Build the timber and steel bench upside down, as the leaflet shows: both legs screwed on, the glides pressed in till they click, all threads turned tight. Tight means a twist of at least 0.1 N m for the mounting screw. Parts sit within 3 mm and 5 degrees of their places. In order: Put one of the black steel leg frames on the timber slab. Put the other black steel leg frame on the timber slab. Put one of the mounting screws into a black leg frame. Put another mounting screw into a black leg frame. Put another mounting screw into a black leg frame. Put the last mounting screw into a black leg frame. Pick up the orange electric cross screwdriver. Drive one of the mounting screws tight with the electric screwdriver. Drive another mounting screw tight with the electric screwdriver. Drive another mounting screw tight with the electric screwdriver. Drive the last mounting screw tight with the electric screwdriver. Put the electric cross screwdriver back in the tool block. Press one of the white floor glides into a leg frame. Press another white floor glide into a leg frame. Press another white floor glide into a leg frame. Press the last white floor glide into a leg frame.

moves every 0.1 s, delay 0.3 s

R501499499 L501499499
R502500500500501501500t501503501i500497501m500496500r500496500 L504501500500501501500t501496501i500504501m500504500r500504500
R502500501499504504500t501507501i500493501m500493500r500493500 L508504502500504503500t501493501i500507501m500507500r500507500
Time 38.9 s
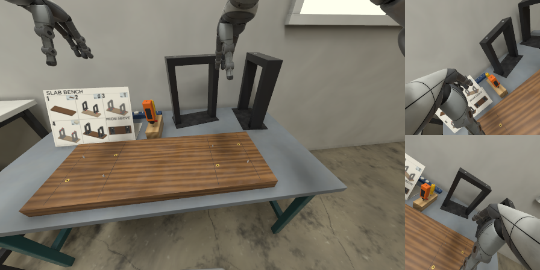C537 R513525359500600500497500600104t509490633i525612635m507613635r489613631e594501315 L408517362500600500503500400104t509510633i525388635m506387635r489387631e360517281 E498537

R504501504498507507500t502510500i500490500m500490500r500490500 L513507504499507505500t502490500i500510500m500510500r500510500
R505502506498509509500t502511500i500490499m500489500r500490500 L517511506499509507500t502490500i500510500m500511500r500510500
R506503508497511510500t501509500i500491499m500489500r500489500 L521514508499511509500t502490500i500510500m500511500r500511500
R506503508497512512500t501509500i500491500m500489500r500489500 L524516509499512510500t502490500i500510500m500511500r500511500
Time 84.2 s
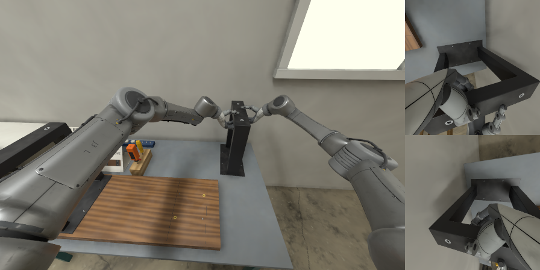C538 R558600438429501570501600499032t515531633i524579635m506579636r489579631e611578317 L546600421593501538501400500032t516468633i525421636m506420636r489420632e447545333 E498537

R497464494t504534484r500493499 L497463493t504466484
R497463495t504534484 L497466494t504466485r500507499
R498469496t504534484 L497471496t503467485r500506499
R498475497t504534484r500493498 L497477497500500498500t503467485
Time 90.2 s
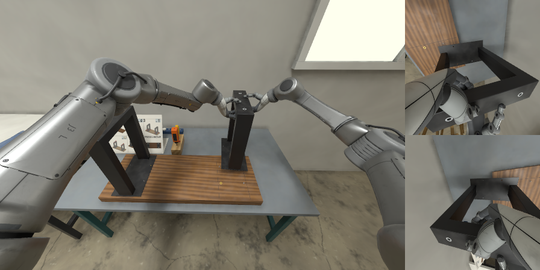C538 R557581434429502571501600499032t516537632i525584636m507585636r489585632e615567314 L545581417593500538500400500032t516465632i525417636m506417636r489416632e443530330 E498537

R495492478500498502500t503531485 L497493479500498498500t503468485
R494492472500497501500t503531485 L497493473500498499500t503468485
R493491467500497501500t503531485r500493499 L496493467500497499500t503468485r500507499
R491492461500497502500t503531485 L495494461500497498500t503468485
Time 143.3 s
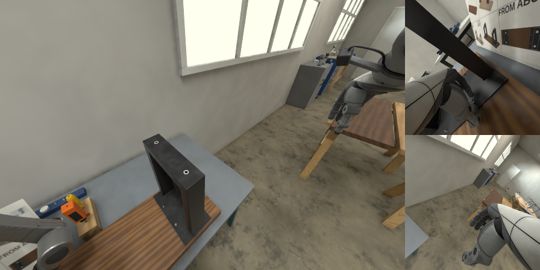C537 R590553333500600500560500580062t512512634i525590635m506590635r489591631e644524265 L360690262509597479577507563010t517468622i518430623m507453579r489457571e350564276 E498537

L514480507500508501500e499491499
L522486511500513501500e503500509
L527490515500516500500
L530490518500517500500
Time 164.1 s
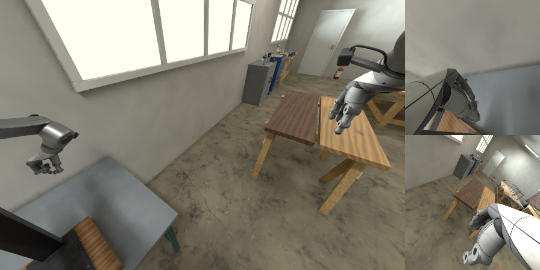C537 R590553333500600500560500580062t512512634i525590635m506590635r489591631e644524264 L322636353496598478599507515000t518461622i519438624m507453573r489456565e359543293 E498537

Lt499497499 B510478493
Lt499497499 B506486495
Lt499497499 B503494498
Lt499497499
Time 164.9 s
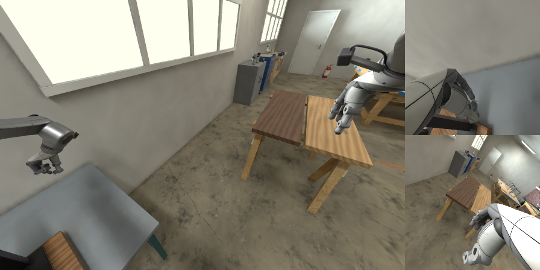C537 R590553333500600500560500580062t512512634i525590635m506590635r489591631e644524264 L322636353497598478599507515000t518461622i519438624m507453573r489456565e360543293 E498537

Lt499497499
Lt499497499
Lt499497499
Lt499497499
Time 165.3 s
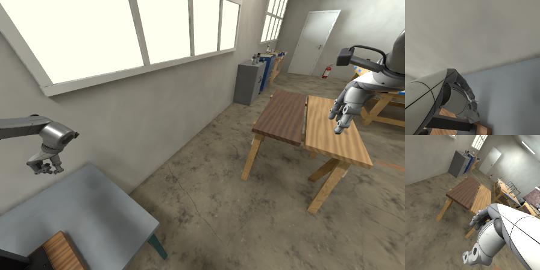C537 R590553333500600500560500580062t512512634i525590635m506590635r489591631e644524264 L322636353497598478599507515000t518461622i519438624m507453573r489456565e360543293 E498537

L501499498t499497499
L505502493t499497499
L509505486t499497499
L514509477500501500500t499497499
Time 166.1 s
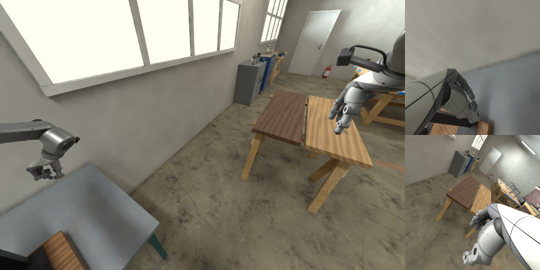C537 R590553333500600500560500580062t512512634i525590635m506590635r489591631e644524264 L328640345496598479599507514000t518461622i519438624m507453573r489456565e357541288 E498537

L513531461499501499500t499497499
L510532461499501499500t499497499
L507532461500501500500t499497499m500500499r500499499
L504532461500502500500t499496499
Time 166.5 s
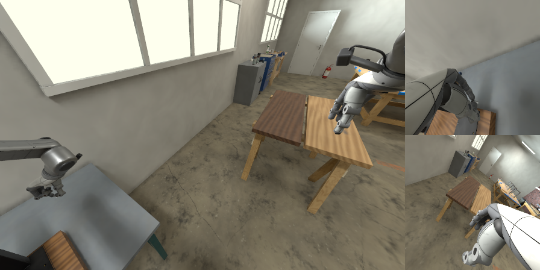C537 R590553333500600500560500580062t512512634i525590635m506590635r489591631e644524265 L334653329495598479599507511000t518461622i519438624m507453573r489456565e354543283 E498537

L502532461t499496499e497511496
L500532460500501499500t499497499e498512498
L499531459500501500500t499496499i501504498
L497530459500501500500t499496499i501505498m500499499r500500499
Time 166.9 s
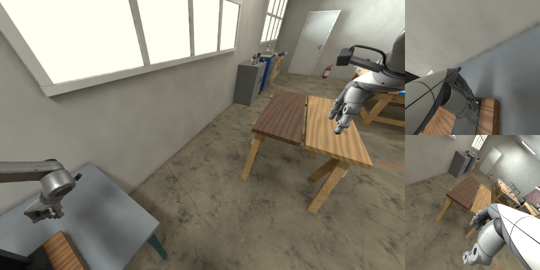C537 R590553333500600500560500580062t512512634i525590635m506590635r489591631e644524265 L336667312495598479599507509000t518461622i519438624m507453572r489455564e351548280 E498537

L494529459500501500500t499495499
L493525463500501500500t499495498m500499498r500500499
L494520468500501500500t500496499i500504499
L496514476t500497499m500500499r500499499
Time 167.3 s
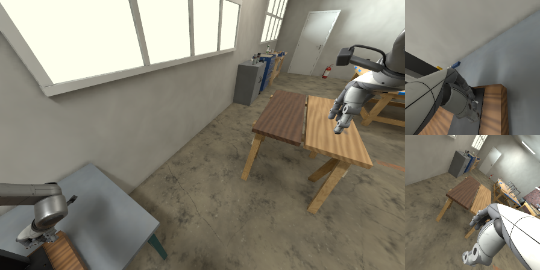C537 R590553333500600500560500580062t512512634i525590635m506590635r489591631e644524265 L334681295495598479599507508000t518459622i519441623m507452571r489455563e350554277 E498537

L497509484500501500500t500502501i500498502m500501509r500502508
L498504492t500498501i500501501m500501510r500502509
Lt500497501i500502501
Lt500499500i500501500
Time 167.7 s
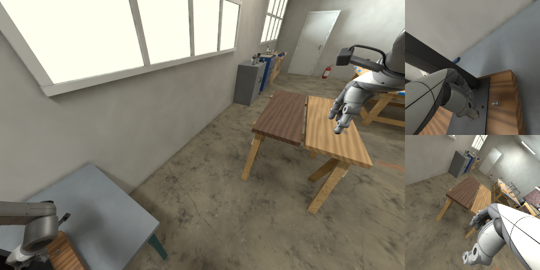C537 R590553333500600500560500580062t512512634i525590635m506590635r489591631e644524265 L332688285495598479600507506000t519457621i520442623m507452572r489455564e349559275 E498537

L502499499i500501499
L510500499501501500500t500503499i500498499
L520502500501502500500t499507500i499493500
L530503501502503499500t499509500i499490500
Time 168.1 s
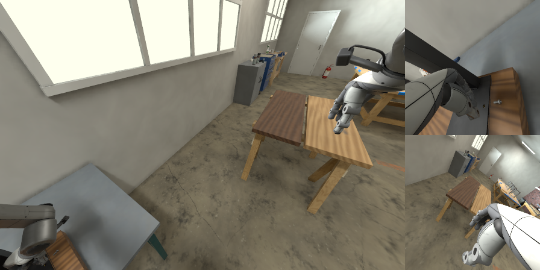C537 R590553333500600500560500580062t512512634i525590635m506590635r489591631e644524265 L332689284495598478600507506000t518457622i519442624m507453580r489456571e349559275 E498537

L539504501502504499500
L546504500503504499500t499504500
L551503500503505499500
L552501499503506498500e511515519
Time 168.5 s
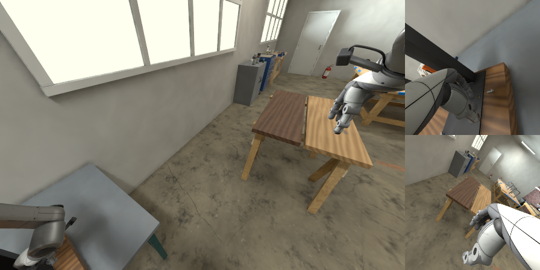C537 R590553333500600500560500580062t512512634i525590635m506590635r489591631e644524265 L344690285495598481600506502006t517465622i519433624m507453580r489456572e350561278 E498537

L551497497504508498500e510513517
L543488494505510498500e505505509
L529480492506512497500e499493500
L497476493505511497500
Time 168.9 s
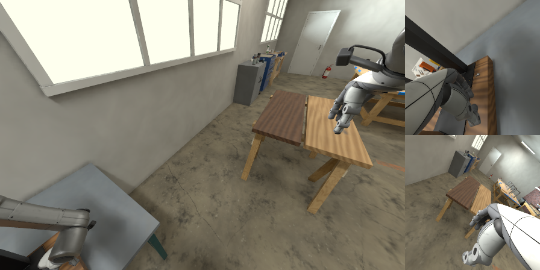C537 R590553333500600500560500580062t512512634i525590635m506590635r489591631e644524265 L366690285495599487600504493008t517466622i518432624m507453580r489456572e354567285 E498537

L468478496504508498500
L453485500503505498500e480467453
L449493505503503499500
L448500510503501499500
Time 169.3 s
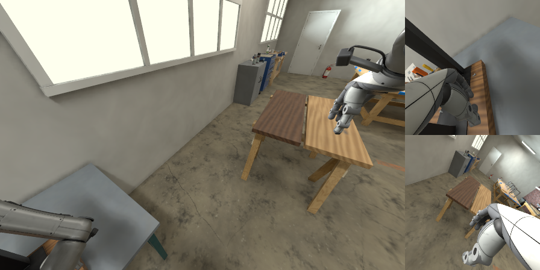C537 R590553333500600500560500580062t512512634i525590635m506590635r489591631e644524265 L366682283497600494597501478008t517466622i518432624m507453580r489456572e350559278 E498537

L452506514502499499500
L459510514502498499500
L468510513502498500500
L477508510502499500500
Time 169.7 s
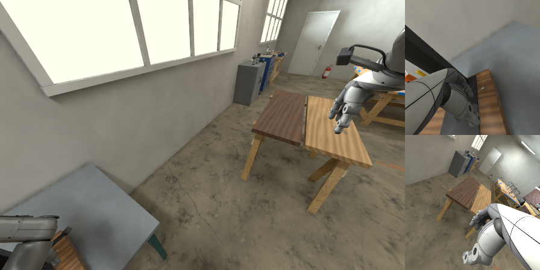C537 R590552334500600500560500580062t512512634i525590635m506590635r489591631e644524266 L345682288499600498597500476008t517466622i518432624m507453580r489456572e346551266 E498537

L486506506
L494503502501499500500
hold
hold
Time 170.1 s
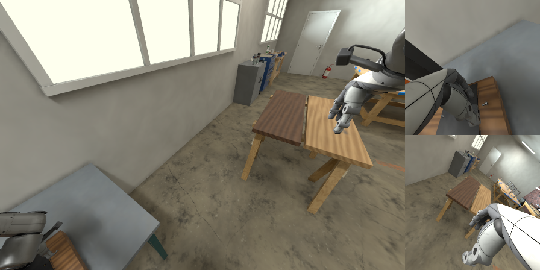C537 R590552333500600500560500580062t512512634i525590635m506590635r489591631e644524265 L335686292500600500597500477008t517466622i518432624m507453580r489456572e346553266 E498537

L501502499
L500506499
L500510500500501500500
L500513500
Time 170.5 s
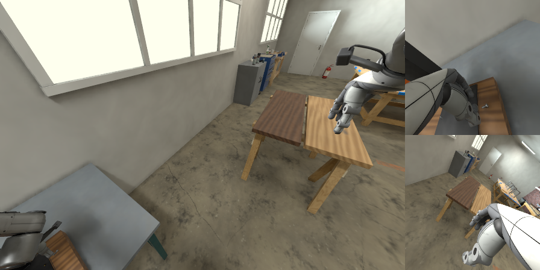C537 R590553333500600500560500580062t512512634i525590635m506590635r489591631e644524265 L334686292500600500598500478008t517466622i518432624m507453580r489456572e346554267 E498537

L501516500
L501517499e505516514
L501514499e504514510
L500510500e503510507
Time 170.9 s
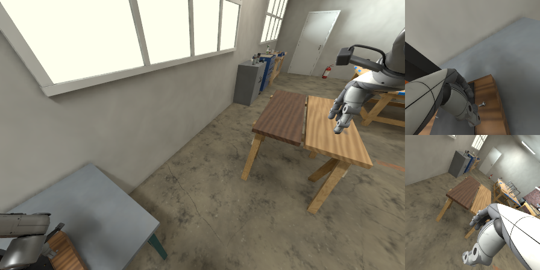C537 R590552333500600500560500580062t512512634i525590635m506590635r489591631e644524265 L334692292500600500597500477008t517466622i518432624m507453580r489456572e347559270 E498537

L500507499500500501500
L501504499
hold
hold
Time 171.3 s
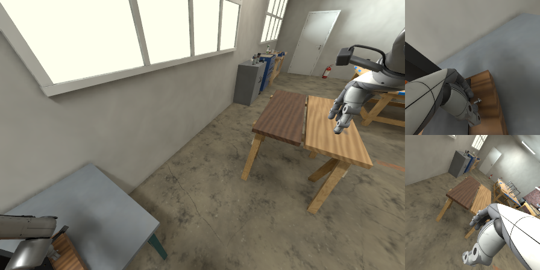C537 R590553333500600500560500580062t512512634i525590635m506590635r489591631e644524265 L334698293500600500597500477008t517466622i518432624m507453580r489456572e349564273 E498537

L500499500
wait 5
L500500499
hold
hold
L501499499
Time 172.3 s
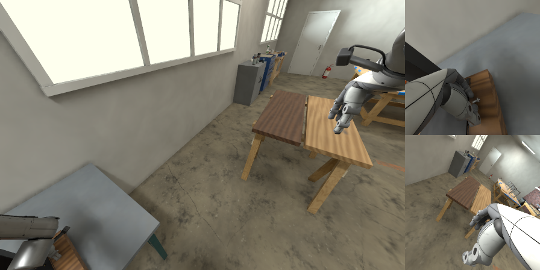C537 R590553333500600500560500580062t512512634i525590635m506590635r489591631e644524265 L334698293500600500597500477008t517466622i518432624m507453580r489456572e349564274 E498537

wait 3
Lt500497500i500503500
Lt501495500i500505500
hold
Lt501495500i501505500
Lt501495500i501505500
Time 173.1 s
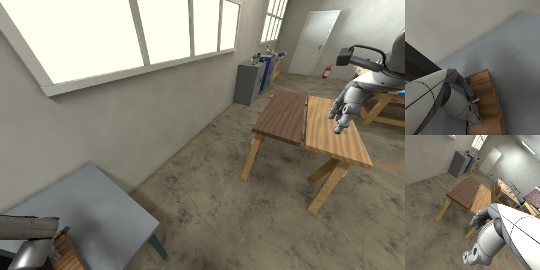C537 R590553333500600500560500580062t512512634i525590635m506590635r489591631e644524265 L334698292500600500597500477006t517465622i518433624m507453580r489456572e349564274 E498537

Li501505500
Lt501495500i500505500
Lt500498500i500502500
Lt500497499i500503498r500500499
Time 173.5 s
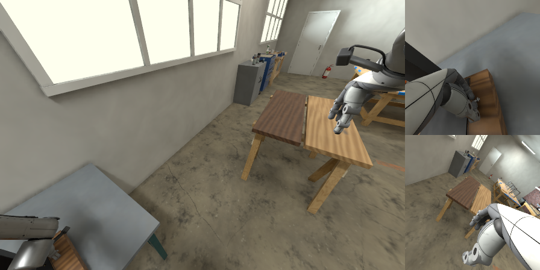C537 R590553333500600500560500580062t512512634i525590635m506590635r489591631e644524265 L334698292500600500597500477000t518459622i519440624m507453580r489456572e349564274 E498537

Lt500496498i501504497m500500497r500500497
Lt500496498
Lt500494498i501506498m500500496r500500497
Lm500500497r500500497
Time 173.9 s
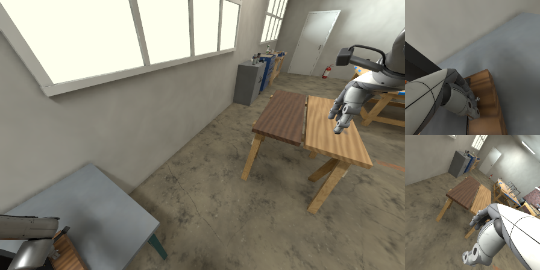C537 R590553333500600500560500580062t512512634i525590635m506590635r489591631e644524265 L334698292500600500597500477000t518456622i519442624m507453580r489456571e349564274 E498537

Lm500500497r500500497
L500498499t500494498m500500497r500500497
L500496499
L500494499t500494498m500500497r500499497
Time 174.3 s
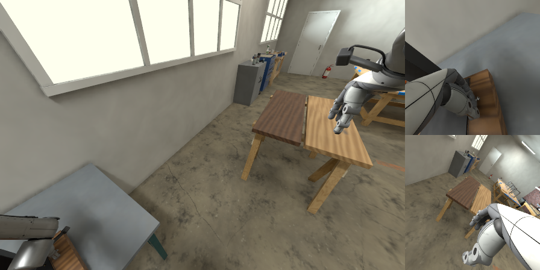C537 R590553333500600500560500580062t512512634i525590635m506590635r489591631e644524265 L334698293500600500597500477000t519456622i519442624m507453575r489456567e349564274 E498537

L501491499
L501489499i501506497m500500497r500499497
L501488499
L500489499t500494497m500499497r500499498
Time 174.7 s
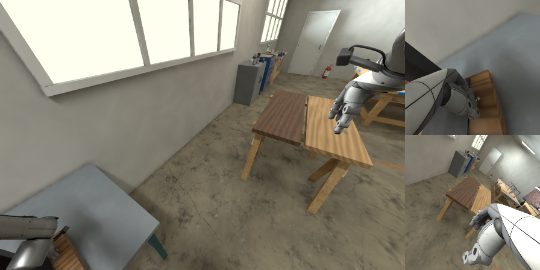C537 R590553333500600500560500580062t512512634i525590635m506590635r489591631e644524265 L334697292500600500597500477000t518456623i519442624m507452572r489456563e348562272 E498537

L500491500
L500494499
L500496499
hold
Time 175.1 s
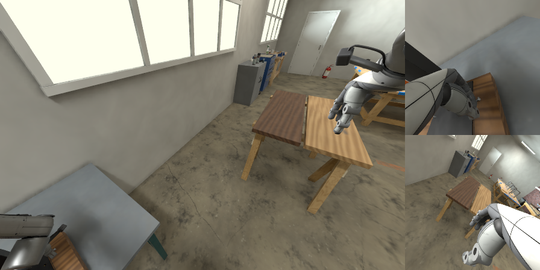C537 R590553333500600500560500580062t512512634i525590635m506590635r489591631e644524265 L334692293500600500597500477000t519456623i519442624m507452568r489455561e347558270 E498537

hold
hold
R496504502499501502500 L503496502
R489510505498501505500 L504493505500501500500
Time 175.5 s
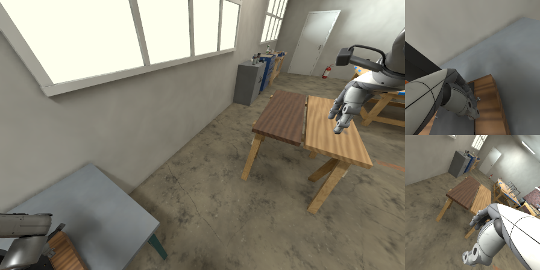C537 R590553333500600500560500580062t512512634i525590635m506590635r489591631e644524265 L334691293500600500597500477000t519456622i519442624m507451568r489454560e347558270 E498537

R483517509496502509500 L506490509500502500500
R478522512495503511500 L508487512
R474526515495503513500 L510485513500502500500
R470528516495503514500 L510483515501502500500
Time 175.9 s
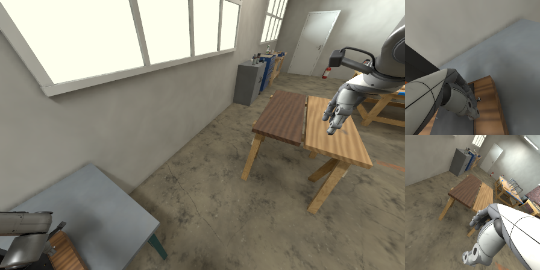C537 R585557336493600496561507579062t512512634i525590635m506590635r489591631e643526270 L336689295500600500597500476000t519456622i519442624m507451568r489454560e347556270 E498537

R469529516494503515500 L511483515501502499500t500494498r499499500
R470529516494503515500 L511483516500502499500t500494498
R470529516495504515500 L510483516500502500500t500494498
R469530516495504515500 L510482516500502500500t500494497i501507496
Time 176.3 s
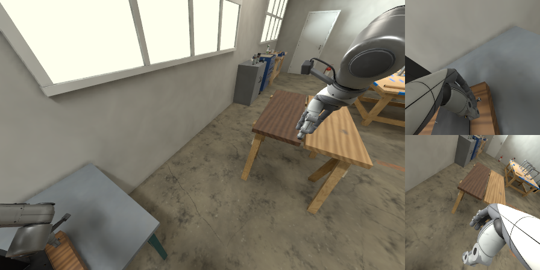C537 R572569343473596489561526575062t512512634i525590635m506590635r489591631e641532282 L340682301500600501596500473000t519456622i519442624m507451568r489454560e347551269 E498537

R469530516494504515500 L511483516500502500500t500493497e503491506
R469530516494504515500 L511483516500502500500t500493497
R470530516495504515500 L511483516500502500500t500493498
R470531516495504515500 L510483515500502500500t500493498
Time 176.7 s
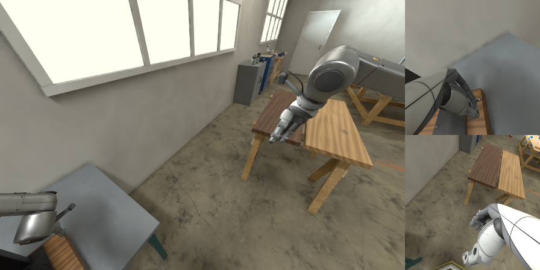C537 R558581350453586482558546568062t512512634i525590635m506590635r489591631e637542293 L344675308500600500596500470000t519456622i519442624m507451568r488453560e348547270 E498537

R469530516495504516500 L511483515500502500500t500493498
R469530516495503516500e489529516 L511482515500502500500t500493497
R469531516495504515500e487531515 L511482516500502499500t500493497e503492504
R469531516495504515500 L510483515500502499500t500493497
